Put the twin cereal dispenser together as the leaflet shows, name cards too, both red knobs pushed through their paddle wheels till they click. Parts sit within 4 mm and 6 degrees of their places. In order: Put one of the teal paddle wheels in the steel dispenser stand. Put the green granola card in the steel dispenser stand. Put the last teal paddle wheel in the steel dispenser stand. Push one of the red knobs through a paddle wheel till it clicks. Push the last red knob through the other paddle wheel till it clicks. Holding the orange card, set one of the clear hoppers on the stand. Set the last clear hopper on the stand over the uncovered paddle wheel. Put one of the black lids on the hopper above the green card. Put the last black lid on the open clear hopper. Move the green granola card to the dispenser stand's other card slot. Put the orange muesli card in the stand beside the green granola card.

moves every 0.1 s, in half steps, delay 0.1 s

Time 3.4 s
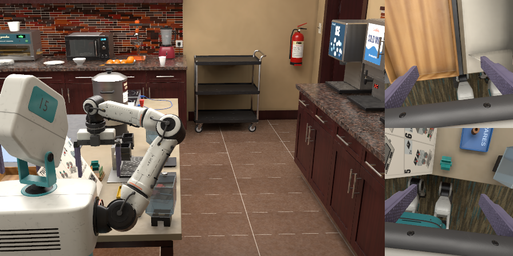C519 R414671609500600500600500506128e482616579 L330679633500600500600500506128e284623575

hold
R500496500 L500496500
R500488500e500488500 L500488500e500488500
R500476500e500474500 L500476500e500474500
R500464500e500464500 L500464500e500464500
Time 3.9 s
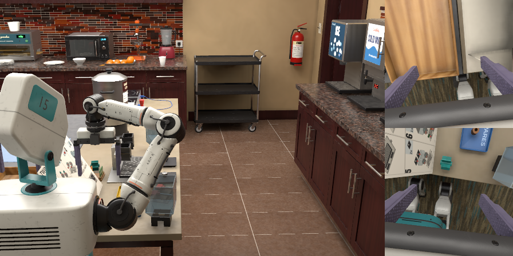C519 R414669609500600500600500506128e482615579 L330677633500600500600500506128e284622575

R500456500e500460500 L500456500e500460500
R500450500e499456499 L500450500e503456500
R500452500e499458499 L500452500e503456500
R500458500e500460500 L500458500e500460500
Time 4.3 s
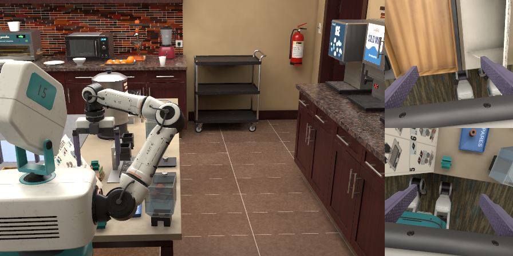C519 R414659609500600500600500506128e482606579 L330666633500600500600500506128e285614575

R500460500e500460500 L500460500e500460500
R500464500e500460500 L500464500e500460500
R500462500e500460500 L500462500e500460500
R500460500e500460500 L500460500e500460500
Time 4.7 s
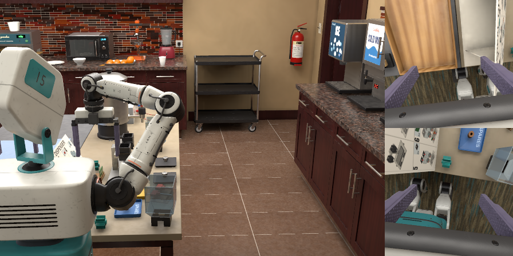C519 R414650608500600500600500506128e482597579 L330658633500600500600500506128e285604575

R500460500e500460500 L500460500e500460500
R500460500e500460500 L500460500e500460500
R500462500e501460501 L500462500e499462501
R500460500e500460500 L500458500e500460500
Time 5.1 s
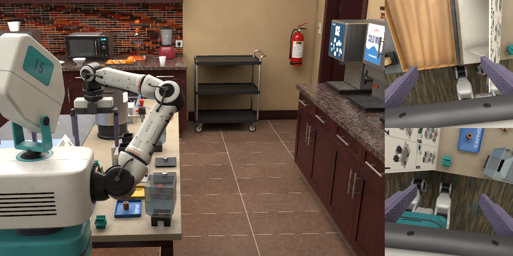C519 R414641609500600500600500506128e482588579 L330648633500600500600500506128e285595575

R500462500e500462500 L500462500e500460500
R500462500e500462500 L500462500e500460500
R500462500e500460500 L500464500e500462500
R500468500e501462501 L500468500e497462500
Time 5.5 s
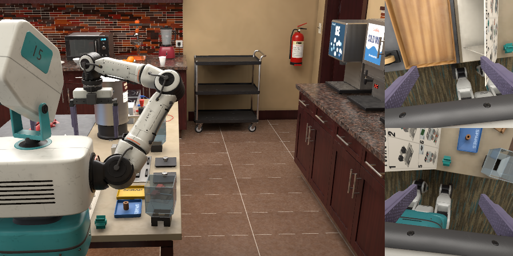C519 R414632609500600500600500506128e482580579 L330640633500600500600500506128e285587575

R500478500e503468503 L500478500e496470501
Le497484500
hold
hold
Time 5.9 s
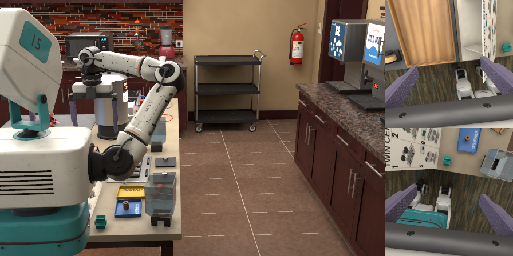C519 R414629609500600500600500506128e482573579 L330636633500600500600501506128e284580575

hold
hold
hold
B500500497
B500500493
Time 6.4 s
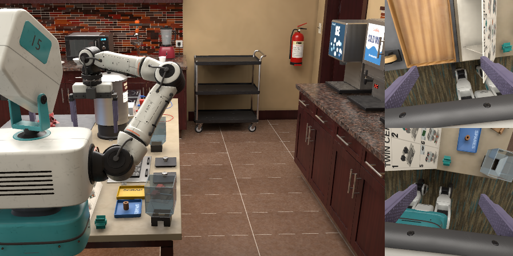C519 R414628609500600500600500506128e482573579 L330636633500600500600500506128e284580575

B500500487
B500500481
B500500475
B500500470
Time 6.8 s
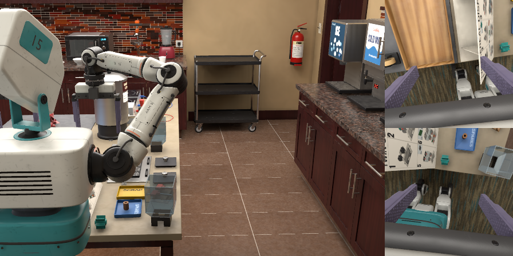C519 R417628607500600500600500503128e484573576 L335636635500600500600500502128e287580579

B500500464
L503500500 B500500459
B500500454
R501500499 B500500450
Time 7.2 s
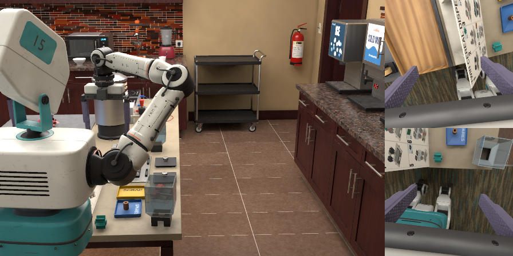C519 R426628604500600500600500492128e490573565 L348636640500600500600500491128e294580590

B500500445
L500498500 B500500441
B500500437
B500500433
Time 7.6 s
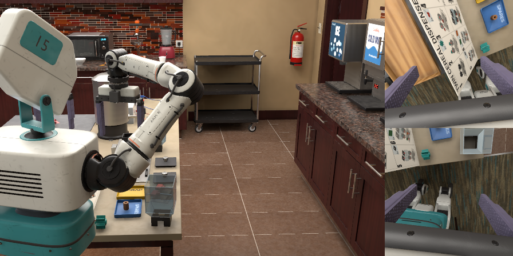C519 R440628596500600500597500475128e496573547 L369636645499600500597500475128e307580604

R501498499 B500500430
L501500499 B500500427
B500500424
R500500500 B500500421
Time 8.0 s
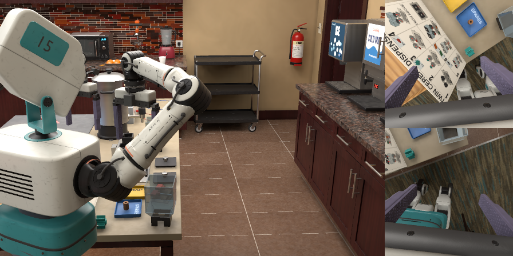C519 R455628582500600500589500455128e499573523 L396636646499600500589501455128e327580619

B500500420
B500500419
B500500417
B500500416
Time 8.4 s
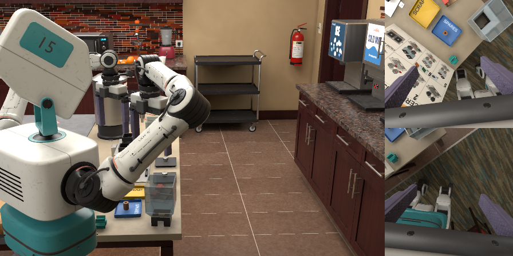C519 R469628564500600500576500434128e497573495 L427636640499600500575501434128e353580631

B500500416
B500500416
L500500500 B500500416
B500500417
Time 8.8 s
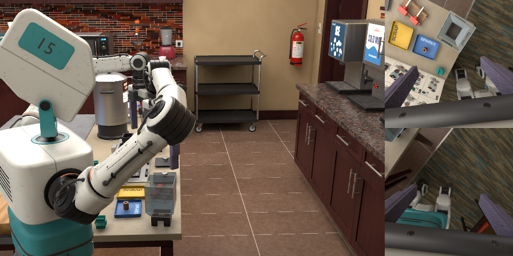C519 R477628541500600500556500417128e487573467 L457636625499600500556501417128e383580636

B500500418
B500500420
B500500422
B500500425
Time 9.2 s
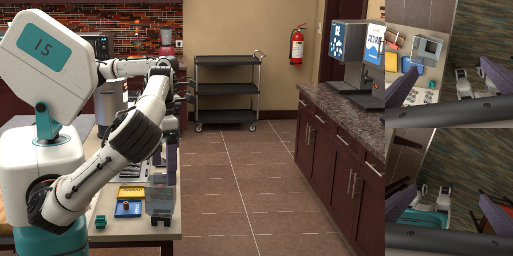C519 R480628517500600500533500406128e470573444 L481636604499600500533501406128e413580633

R500500500 B500500427
B500500430
B500500433
B500500437
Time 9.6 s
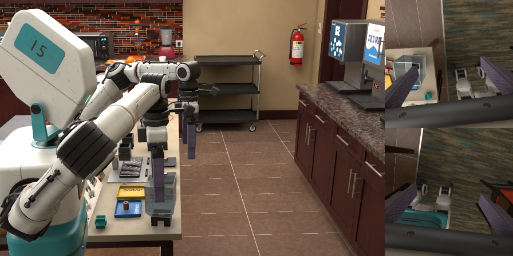C519 R477628496500600500511500401128e451574427 L498636581499600501511501401128e438580624

B500500441
B500500445
B500500450
B500500455
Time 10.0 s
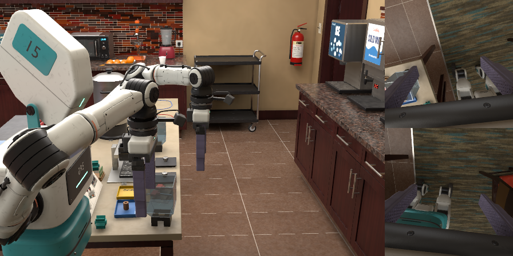C519 R471628480500600500493500400128e433574416 L507636559500600501492501400128e456580613

L500500503 B500500460
R501500501 B500500465
B500500470
B500500475
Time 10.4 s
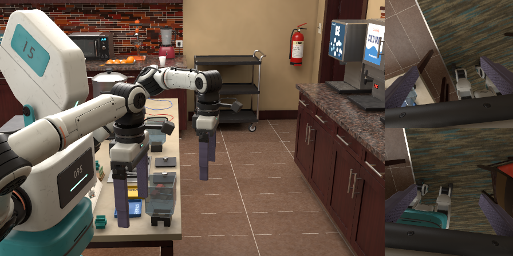C519 R466628470500600500480500402128e419573411 L511636544500600501480501402128e467580603

B500500481
B500500487
R500500503 L500500503 B500500493
hold
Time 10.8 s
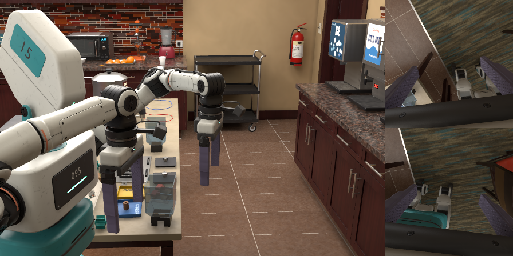C519 R462628465500600500474500403128e413573410 L512636536500600501474501404128e472580598

hold
hold
hold
hold
B501500501
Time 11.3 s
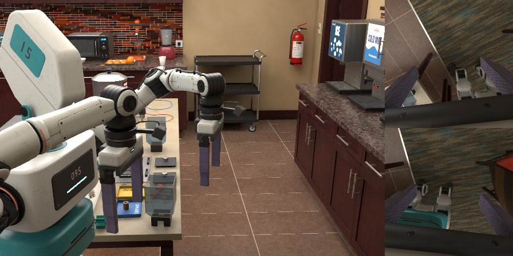C519 R462628465500600500474500404128e413573410 L513636536500600501473500404128e473581598

B505500504
B509500507
B513500511
B516500514
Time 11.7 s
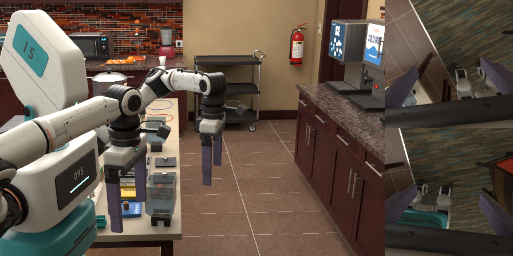C519 R466628465500600500475500403128e416573410 L515636537500600500475500403128e473580599

B520500517
B524501520
B528501523
L501502501 B531501526
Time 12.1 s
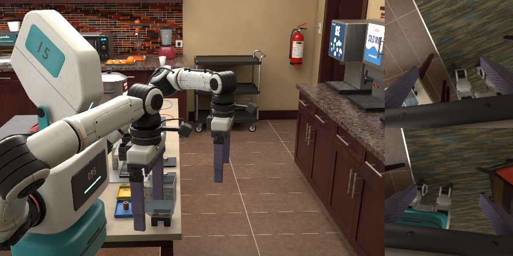C519 R478628468500600500481500402128e430573409 L523636542500600501480500402128e478580601

R501500501 B535501529
B538501532
L501500501 B541501535
B544501537
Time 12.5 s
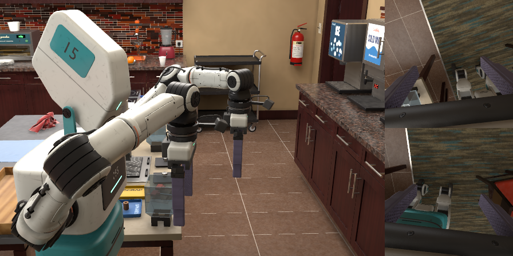C519 R498628473500600500490500401128e454573410 L536636551500600500490500401128e485581606

B548502540
B551502542
B553502545
B555502547
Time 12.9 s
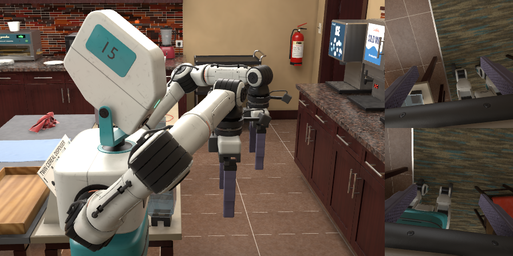C519 R524628483500600500502500400128e488573415 L552636565500600500502500400128e494581613

B558503549
B561503551
B563503553
B565503555
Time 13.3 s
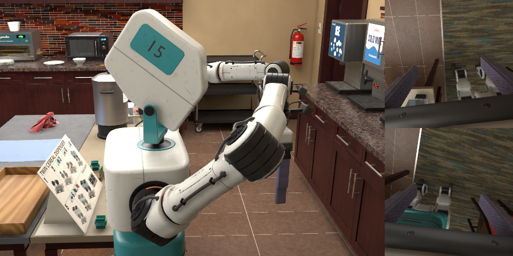C519 R554628499500600500518500402128e527573426 L568636585500600500517500402128e504581623

B567504556
B568504557
B570504558
B571504560
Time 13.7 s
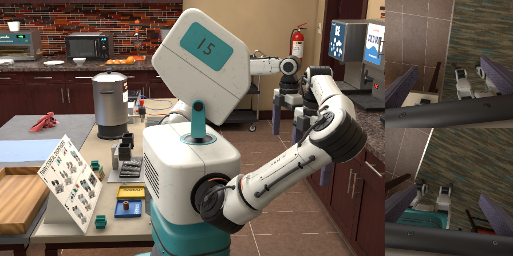C519 R584628524500600500535500406128e570573447 L583636611500600500534500406128e513581636

B572504561
R500500503 B573504562
B574504562
B574504562
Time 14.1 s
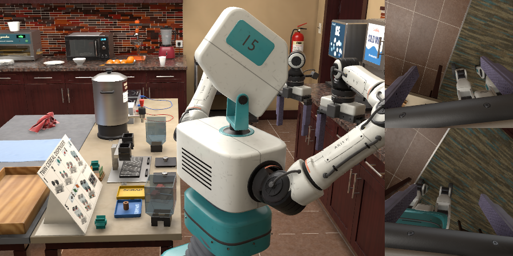C519 R612628555500600500552500415128e612573477 L595636640500600500552500414128e521581652

L499500501 B574504562
B574504563
B575505563
B574505562
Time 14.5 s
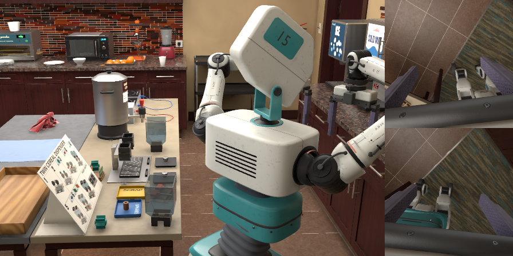C519 R633628592500600500567500426128e649573516 L600636673500600500567500426128e525581670

B573504562
B573504561
B572504560
B571504560
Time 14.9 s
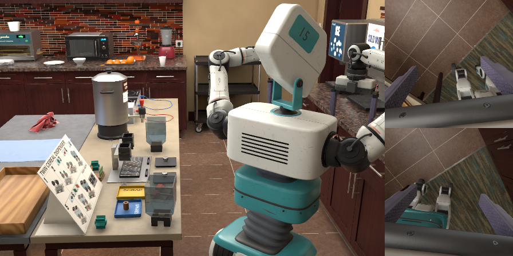C519 R647628632500600500580500440128e677573560 L599636705500600500580500440128e526581688

B569504559
B568503557
B566503555
L500500500 B564503554
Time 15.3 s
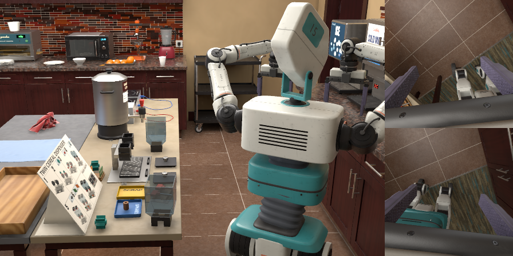C519 R652628672500600500590500456128e695573607 L592636735500600500589500455128e524581705

B562503553
B560503551
B558503548
B555502546
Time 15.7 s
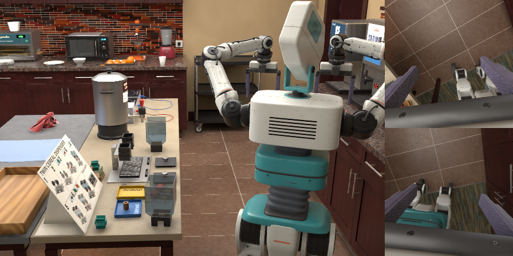C519 R651628707500600500596500471128e704573651 L582636760500600500595500470128e519581720

B553502544
B550502542
L500500500 B547502540
B543501537
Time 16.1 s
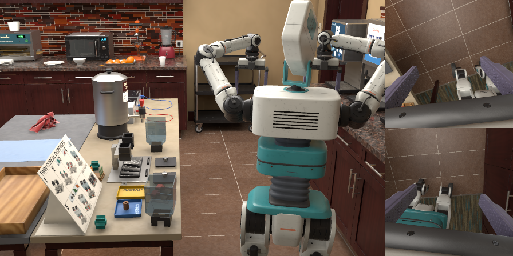C519 R646628737500600500599500484128e706573689 L571636779500600500599500483128e513581732

R500500497 B540501534
B537501531
B534501528
B530501525
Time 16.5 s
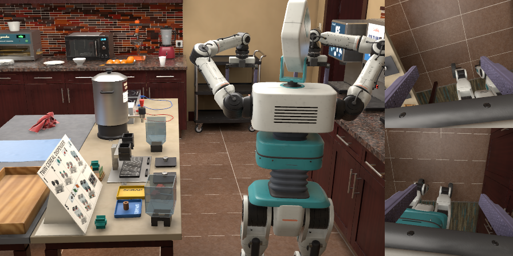C519 R640628758500600500600500494128e704573718 L560636793500600500600500494128e508581740

B526501522
B523500519
B519500516
R503500500 L503500500 B516500513
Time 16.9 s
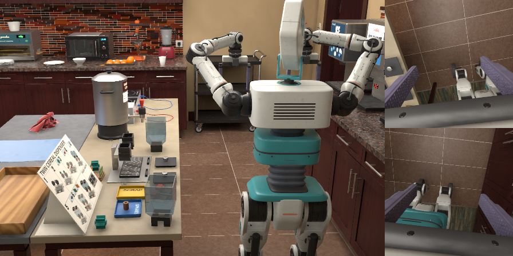C519 R634628772500600500600500500128e701573737 L553636801500600500600500500128e504581745

B512500510
B508500507
hold
hold
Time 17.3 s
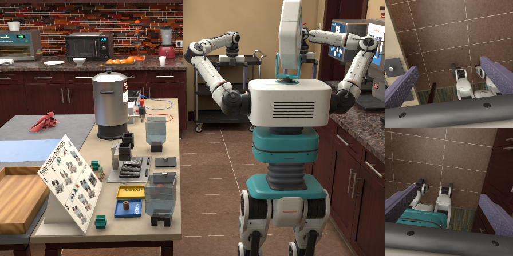C519 R632628778500600500600500503128e700573746 L550636805500600500600500503128e502581748

hold
B501500502
B504500508
B508500515
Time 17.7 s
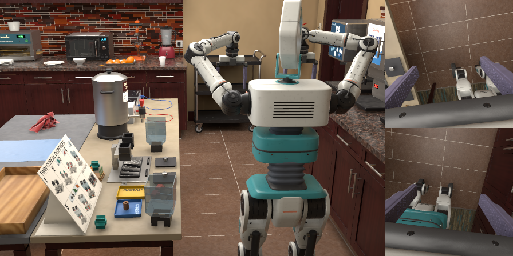C519 R632628777500600500600500504128e700573746 L549636804500600500600501503128e502581748

B512500523
B515500530
R499500501 B518501537
L497500500 B521501543
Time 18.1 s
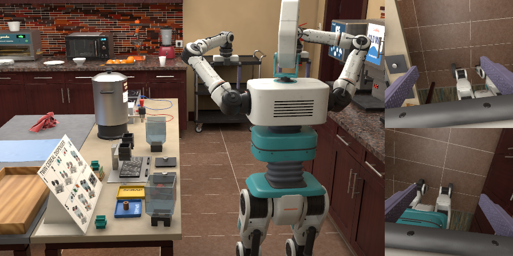C519 R625628785500600500599500511128e695573757 L540636805499600500599501511128e498581746

B524501549
B527501555
R499500501 B529502561
B531502566
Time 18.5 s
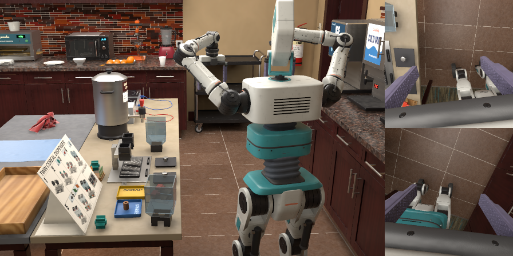C519 R608628798500600500596500527128e683573781 L521636805500600500596500527128e489581740

B534502570
L499500499 B536502573
B537503576
B538503579
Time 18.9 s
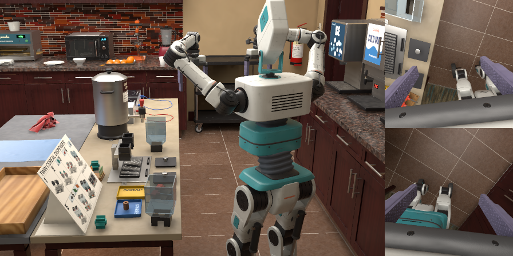C519 R582628812500600500588500547128e659573810 L496636800500600500588500547128e479581729

B539503581
R499500499 B539503582
B539503582
B539503581
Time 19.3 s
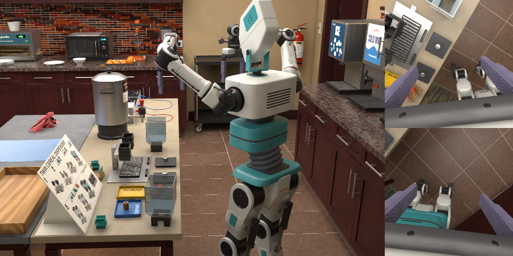C519 R549628820500600500573500568128e625573838 L469636786500600500574500568128e470581714

B539503580
B539503579
B537503577
B535502574
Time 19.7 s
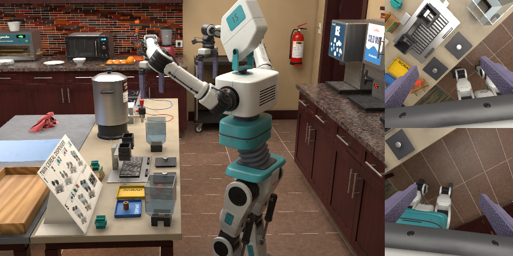C519 R515628820500600500555500584128e585573856 L446636768500600500555500584128e465581698

B534502570
B532502565
B529502560
B527501556
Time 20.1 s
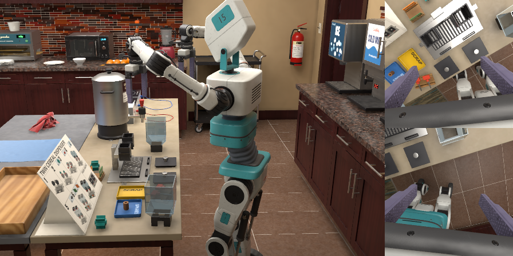C519 R488628813500600500536500593128e547573863 L431636748500600500536500593128e465581683

R503500500 B524501550
B521501543
L501500501 B518501537
B514500530
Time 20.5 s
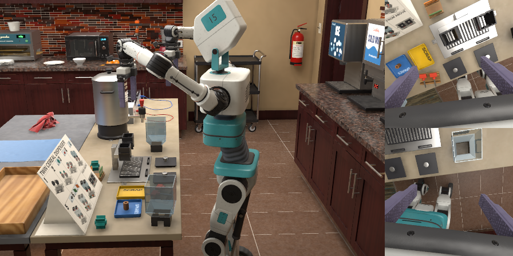C519 R470628805500600500522500598128e519573863 L423636732500600500522500598128e466581672

B511500523
B508500516
R501500501 L500500503 B504500508
hold
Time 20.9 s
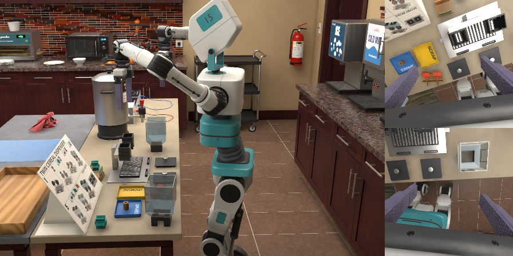C519 R462628801500600500515500599128e506573861 L421636725500600500516500599128e467581667

hold
hold
hold
hold
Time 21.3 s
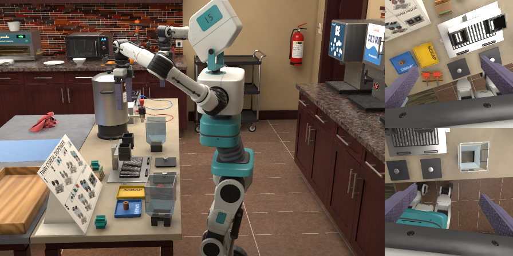C519 R463628801500600500515500599128e506573862 L421636725500600500516500599128e467581668

L499506490500496500460
L498516477500490500460
L496532457500480500460
L494546438500470500500
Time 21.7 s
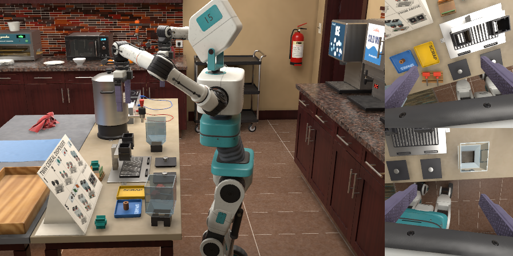C519 R462628801500600500515500599128e505573862 L420639722500600499510501599118e468582666

L492558418500460500460e522528441
L492566406500456500474e526532437
L491570402500454500500e528538439
L489570403500454500500e523552440
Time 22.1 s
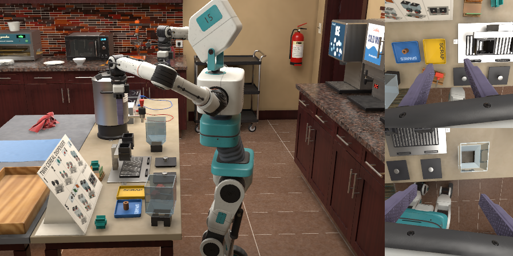C519 R462628801500600500515500599128e505574862 L418652703500600500479500598062e472588653

L489570403500454500500e522562441
L491570402500452500500e524560447
L491570402500452500500e526558454
L488568402500454500500e527552461
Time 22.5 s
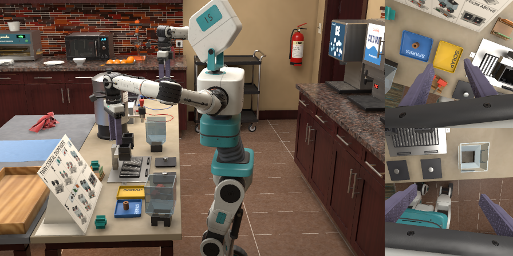C519 R462628801500600500515500599128e506573862 L416668681500600501446500584062e477600640

L488568402499454499500e527552467
L491570402497454500500
L491570402499454501500
L488568402499454501500
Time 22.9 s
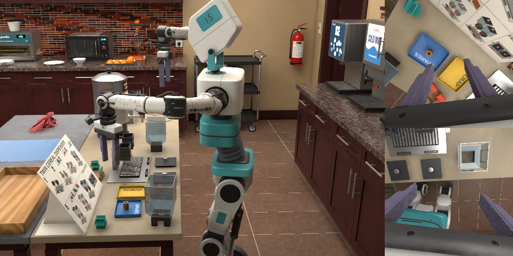C519 R462629801500600500515500599128e505574862 L413683660501600500420500560062e482612633

L488570402499454501500
L489570403499454501500
L491570402500452500500
L489568403499454501500
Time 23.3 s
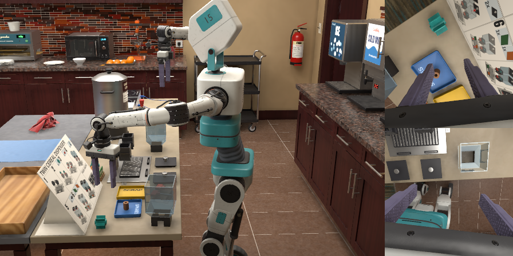C519 R462628801500600500515500599128e506574862 L411699638501600501404500527062e485618630

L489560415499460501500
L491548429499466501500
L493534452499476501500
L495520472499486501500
